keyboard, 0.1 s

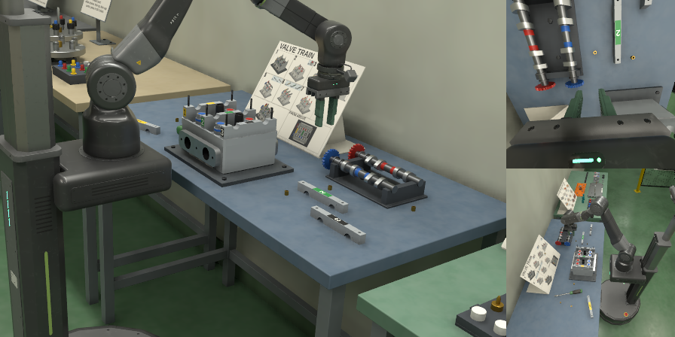R 219 527 1732, -1 100 0, -82 -1 -57, 30. Base. Camera 695, 2 36 93, 100 -5 0

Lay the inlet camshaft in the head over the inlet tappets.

> d19 f12 s6
